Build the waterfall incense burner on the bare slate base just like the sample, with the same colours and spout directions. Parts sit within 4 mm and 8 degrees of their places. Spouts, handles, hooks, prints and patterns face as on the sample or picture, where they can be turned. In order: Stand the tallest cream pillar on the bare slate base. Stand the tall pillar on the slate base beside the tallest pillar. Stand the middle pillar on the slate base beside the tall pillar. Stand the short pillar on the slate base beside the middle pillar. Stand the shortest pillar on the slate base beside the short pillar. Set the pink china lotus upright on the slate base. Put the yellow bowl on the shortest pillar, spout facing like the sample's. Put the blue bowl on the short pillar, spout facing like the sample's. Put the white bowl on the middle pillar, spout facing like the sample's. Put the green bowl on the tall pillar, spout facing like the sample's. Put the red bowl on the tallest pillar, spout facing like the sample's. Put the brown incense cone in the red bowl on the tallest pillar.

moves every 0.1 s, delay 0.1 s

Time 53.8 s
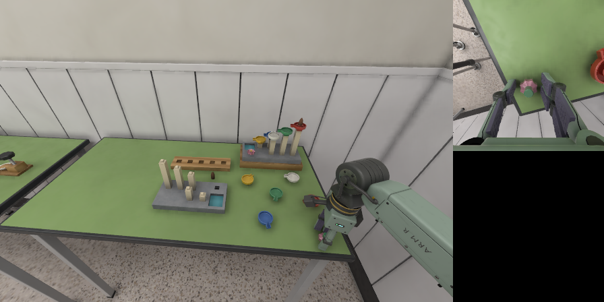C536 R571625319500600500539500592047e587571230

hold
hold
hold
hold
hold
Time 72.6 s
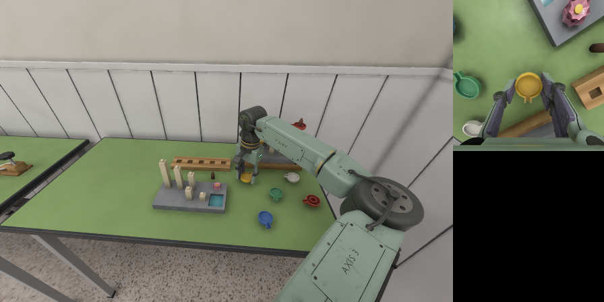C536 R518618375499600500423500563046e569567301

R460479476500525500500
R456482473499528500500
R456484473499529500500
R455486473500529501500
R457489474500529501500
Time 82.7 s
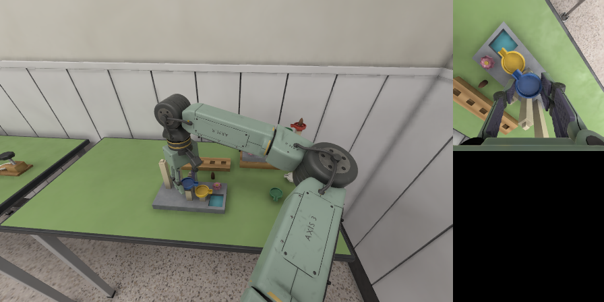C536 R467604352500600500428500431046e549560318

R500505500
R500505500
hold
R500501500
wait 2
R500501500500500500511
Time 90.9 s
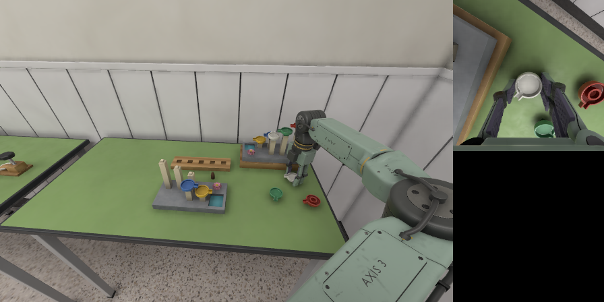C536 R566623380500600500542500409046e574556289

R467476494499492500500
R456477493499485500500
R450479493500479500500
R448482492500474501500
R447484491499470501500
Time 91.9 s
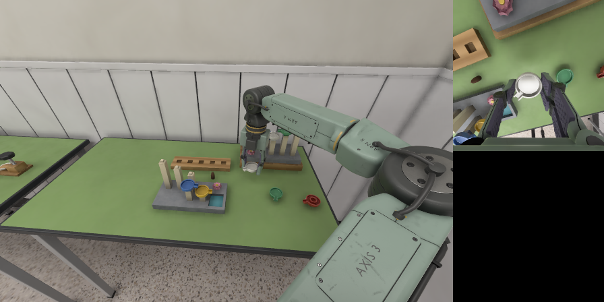C536 R520602372501600500594499465046e567545295

R446485491499468501500
R446485491499469500500
R446486492500469500500
R446488492500470501500
R448490492500471501500
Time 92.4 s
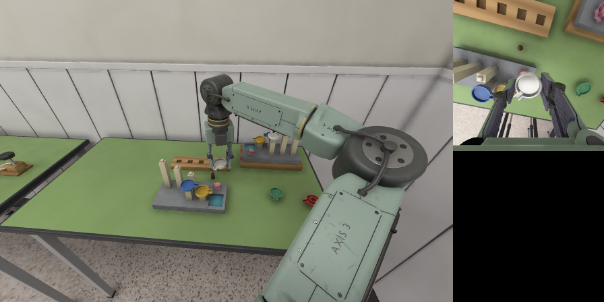C536 R491594367501600500597499523046e556543306

R453495492500475500500
R462501494500481500500
R477507497500489501500
R489509498500495501500
R496507499
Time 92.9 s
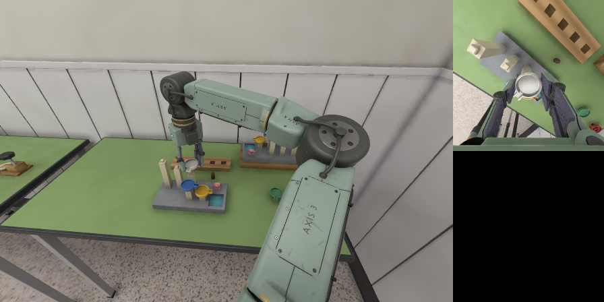C536 R469593364500600500581500559046e545544315

hold
hold
hold
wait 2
R501502500
R501504500
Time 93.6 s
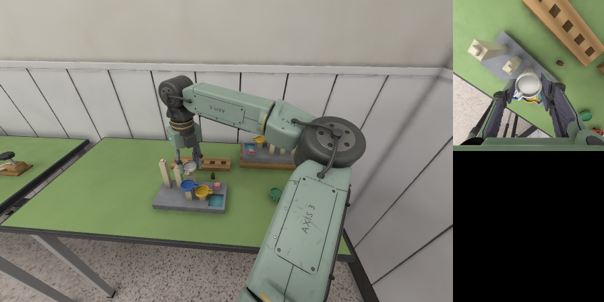C536 R468595363500600500580500560046e544545316

R501505500
R500505500
R500505500
R500505500
R500505500
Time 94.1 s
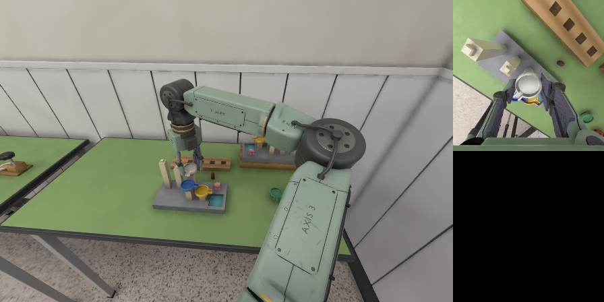C536 R468597363500600500580500560046e545546316

R500505500
hold
hold
R500501500500500500511
hold
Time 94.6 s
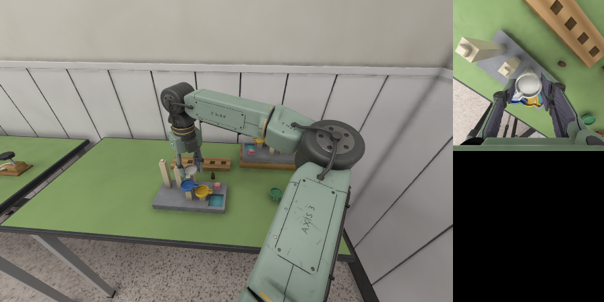C536 R468599364500600500580500560046e545547316

hold
hold
hold
hold
R500492500
R501484500
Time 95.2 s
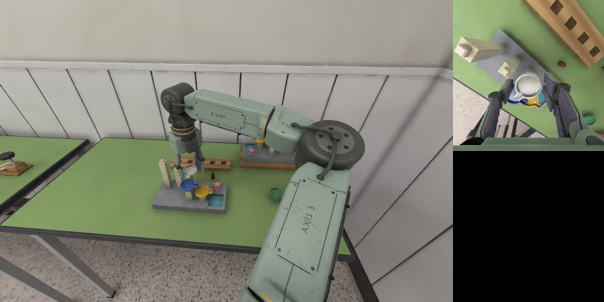C536 R468599363500600500580500560057e545547316

R507477499
R517476499
R533483498500502500500
R546495497500504500505e529504479
R552506497499506500500
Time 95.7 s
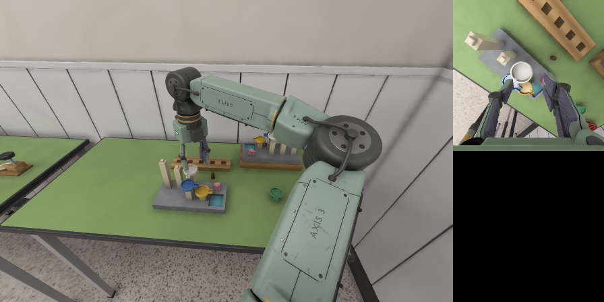C536 R476589363500600500581500559057e549543312

R553512497499508500500
R552516497500510499500
R553518497500511499500
R552519497500510500500
R551519497500510500500
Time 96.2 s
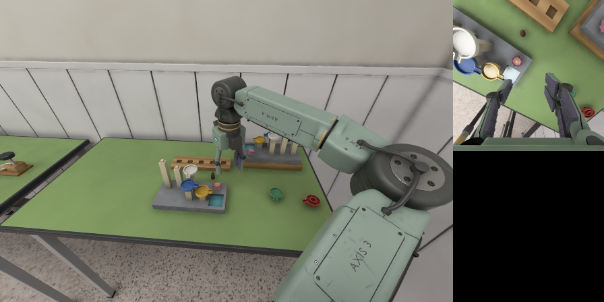C536 R504596362500600500589500546062e566548297

R552520497500511499500
R550520497500511499500
R549522497500511500500
R548524497500510500500
R541523498500509500500
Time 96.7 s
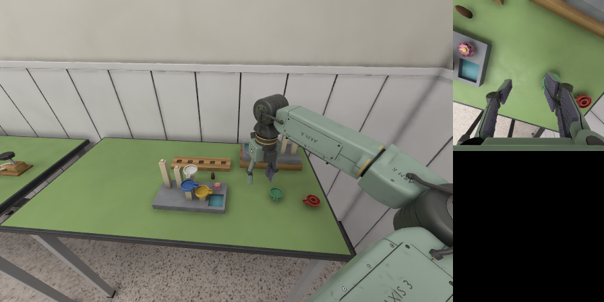C536 R531606360500600500596500528062e577555283

R530522498500507499500
R518519499500505499500
R508514500
R502507500
hold
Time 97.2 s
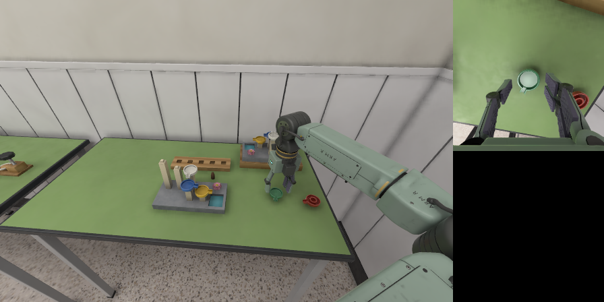C536 R545617359500600500599500517062e581560277

hold
hold
R499504500
R499508500
R500512500
R500512500
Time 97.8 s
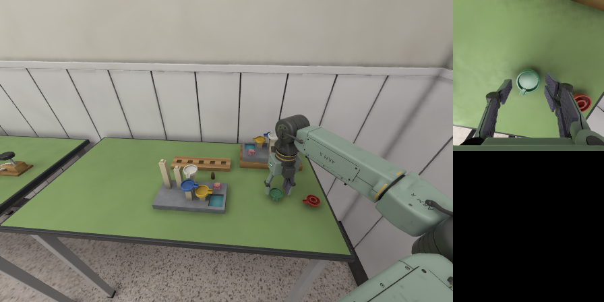C536 R545619359500600500599500517062e582561276

R500509499
R500506499500501500500
hold
hold
R500500501500500500478
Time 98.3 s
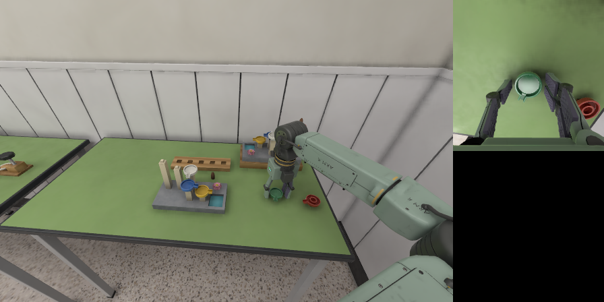C536 R545624359500600500599500516062e582563276

hold
R500500500
hold
hold
hold
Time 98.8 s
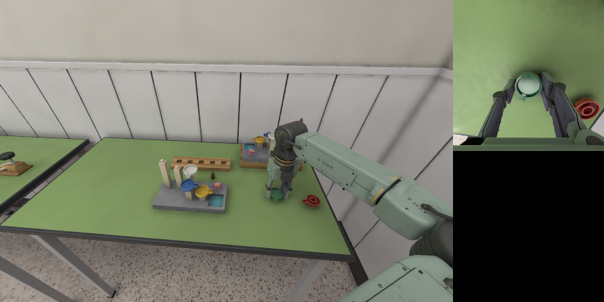C536 R545624359500600500599500516047e582563276

hold
R500500500500500500493
hold
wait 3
R499493500
R496486500500499500500
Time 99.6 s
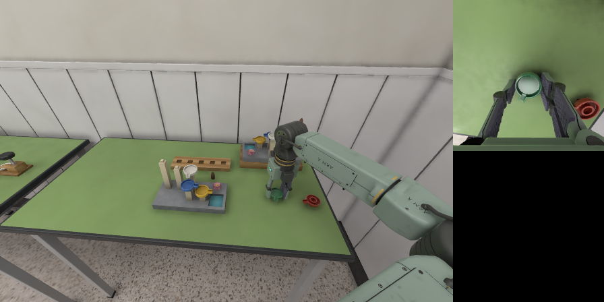C536 R545624359500600500599500516046e582563276

R484479501500496500500
R471475502500492500500
R461473503500486500500
R456474503499479500500
R454476503499474500500
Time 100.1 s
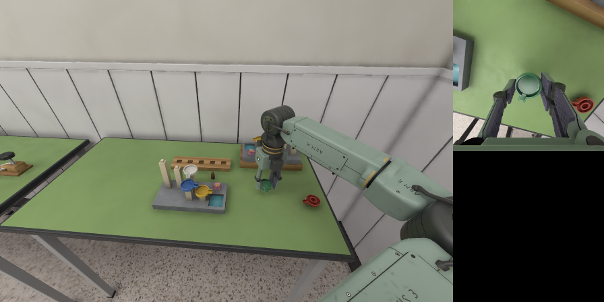C536 R532611360500600500595500531046e579557281

R452477503500471500500
R452479503500470501500
R452480503500470501500
R451480504500469501500e477498531
R451479504500469500500
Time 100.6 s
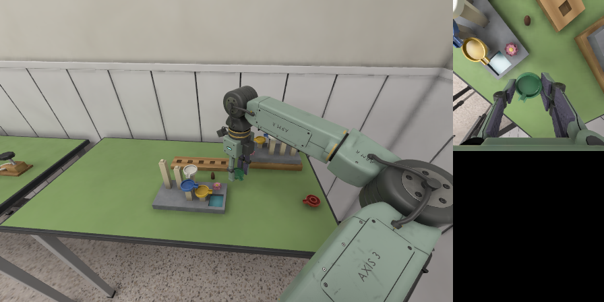C536 R506600361500600500565500576046e569553296

R450479504500469500500
R452480503500470500500
R450481503500469501500
R451483503500470501500
R450485503500470500500
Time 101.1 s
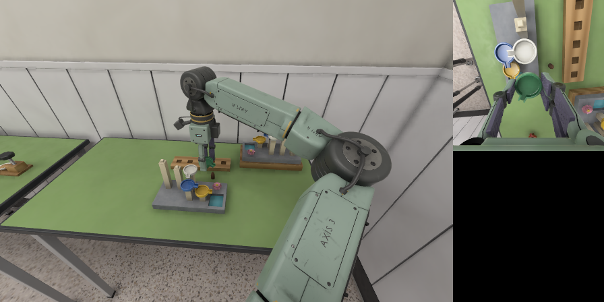C536 R480589363500600500513500599046e554550311

R452488503500472500500
R458496503501476500500
R467504502501482500500
R481509501500490501500
R492510501500495501500
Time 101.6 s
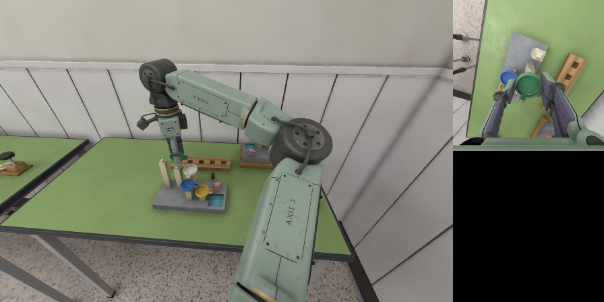C536 R458586364501600500470500595046e535549323

R499507501
hold
hold
hold
R500501500
R500503500500501500500
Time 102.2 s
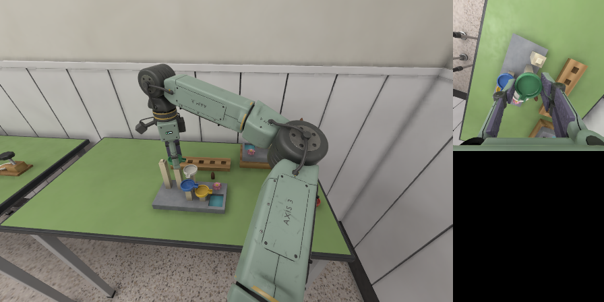C536 R457589364500600500468500595046e535551324

R500505500
R500505500500501500500
R500505500
R500506500
R500506500
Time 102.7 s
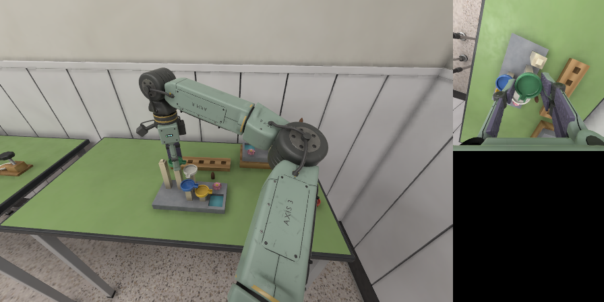C536 R457591364500600500469500595046e535552324

R501505500
R501504500
hold
hold
R500500500500500500511
